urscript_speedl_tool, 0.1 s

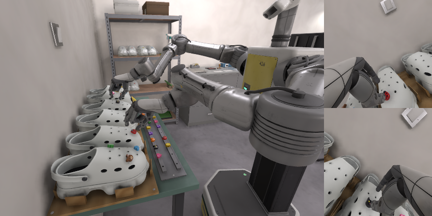R -252 281 835, -35 94 7, -92 -33 -21, 14, tips 15 29 134, 16 72 135, 7 47 74, -11 44 65. L -111 296 539, -51 86 3, 83 49 27, 16, tips 15 -28 134, 17 -74 135, 7 -46 77, -11 -45 67. Camera 430, 0 39 92, 100 1 0

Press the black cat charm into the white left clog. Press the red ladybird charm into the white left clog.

speedl(in_tool([-0.005, 0.011, 0.007, -0.03, 0.00, 0.04]), a=5) # right
rq_move(224) # right
set_thumb([0.000, 0.000, 0.000]) # right
set_index([0.000, 0.000, 0.000]) # right
set_middle([0.000, 0.000, 0.000]) # right
set_ring([0.000, 0.000, 0.000]) # right
speedl(in_tool([0.001, -0.015, 0.005, 0.00, 0.00, 0.00]), a=5) # left
rq_move(215) # left
set_thumb([0.000, 0.000, 0.000]) # left
set_index([0.000, 0.000, 0.000]) # left
set_middle([-0.005, -0.006, 0.010]) # left
set_ring([0.000, 0.000, 0.000]) # left
